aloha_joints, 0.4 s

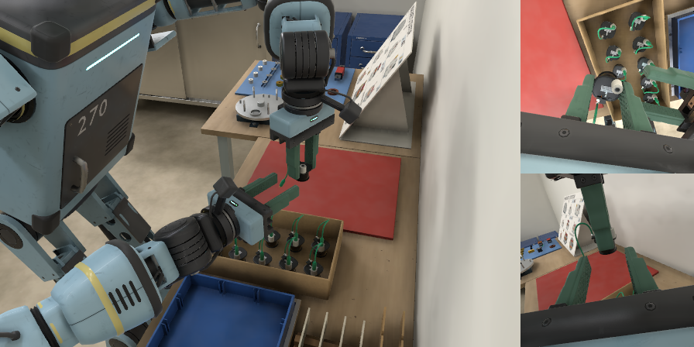R joints 58 52 -62 119 115 0 119, 479 -64 184, 50 86 0, 86 -50 2, 43. L joints 125 7 -102 80 104 -82 42, 505 -19 200, 1 0 -100, -49 -87 -1, 32. Torso joints 442. Base. Camera 644 -653 667, -26 76 -60, 95 30 -4
[2.183, 0.115, -1.779, 1.405, 1.811, -1.431, 0.738, 0.29, 1.021, 0.899, -1.080, 2.082, 2.002, -0.007, 2.075, 0.39, 0.442, 0.000, 0.000, 0.000]

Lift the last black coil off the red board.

[2.183, 0.116, -1.780, 1.405, 1.811, -1.431, 0.737, 0.01, 1.139, 0.856, -1.206, 2.038, 2.022, 0.054, 2.083, 0.39, 0.442, 0.000, 0.000, 0.000]
